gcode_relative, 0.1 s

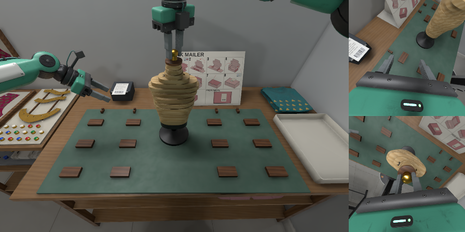R 619 5 1205, 1 0 -100, 63 -78 0, 27. L 662 288 1018, 24 -66 -71, -93 -37 4, 72. Base. Head 0 44. Camera 138 2 1398, 72 0 -70, 0 -100 0

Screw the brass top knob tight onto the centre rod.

T1 G91 G1 X0.1 Y0.0 Z0.0 A0.0 B0.5 C-11.2 S0.0
